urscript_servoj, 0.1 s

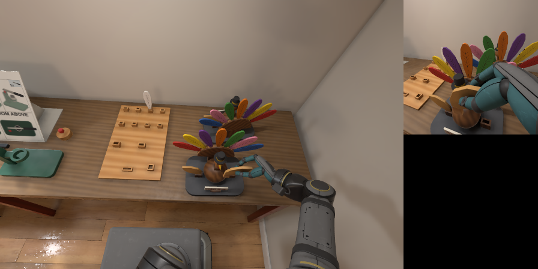R joints 118 40 67 105 24 71 -46, 329 -207 225, 0 77 -64, 100 1 0, 4, tips 13 29 104, 17 46 105, 3 46 105. Torso joints 576. Base. Camera 108 -62 770, 53 -5 -85, 1 -100 6
servoj([2.0581, 0.6953, 1.1626, 1.8310, 0.4147, 1.2364, -0.8113])
rq_move(243)
set_thumb([0.013, 0.029, 0.104])
set_index([0.017, 0.046, 0.105])
set_middle([0.003, 0.046, 0.105])
set_torso([0.576])
set_base([0.000, 0.000, 0.0000])

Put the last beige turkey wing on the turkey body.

servoj([1.8475, 0.8736, 1.0187, 1.6552, 0.3202, 1.1901, -0.8059])
rq_move(255)
set_thumb([0.013, 0.038, 0.102])
set_index([0.017, 0.040, 0.102])
set_middle([0.003, 0.043, 0.103])
